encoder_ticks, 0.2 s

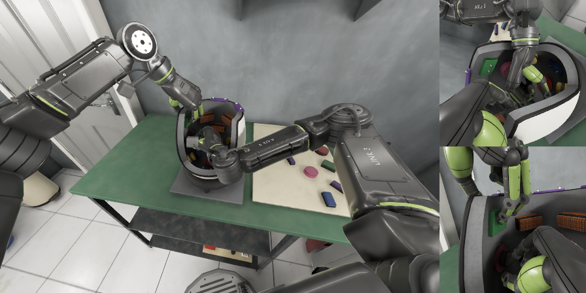R joints 94 34 -108 127 7 -81 151, 518 -34 153, 59 54 -60, 80 -48 35, 5, tips 15 32 124, 15 61 126, 7 43 74, -10 40 66, -22 39 60. L joints 99 14 -72 71 103 -83 -66, 533 -24 246, 43 3 -90, 43 87 24, 26, tips 7 -15 123, 22 -56 123, 5 -57 123, -10 -43 56, -22 -41 51. Torso joints 432. Base. Camera 101 -23 502, 71 -18 -68, -24 -97 0
3119,2433,821,3489,2131,1124,3764,5,15,32,124,15,61,126,7,43,74,-10,40,66,-22,39,60,3177,2207,1232,2853,3220,1098,1297,26,7,-15,123,22,-56,123,5,-57,123,-10,-43,56,-22,-41,51,432,0,0,2048

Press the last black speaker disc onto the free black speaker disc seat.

3117,2417,825,3467,2132,1143,3762,11,15,32,124,14,72,128,7,43,74,-10,40,67,-22,39,60,3167,2202,1230,2855,3226,1100,1294,11,22,-76,94,19,-35,112,5,-37,111,-11,-42,56,-21,-41,52,431,0,0,2048
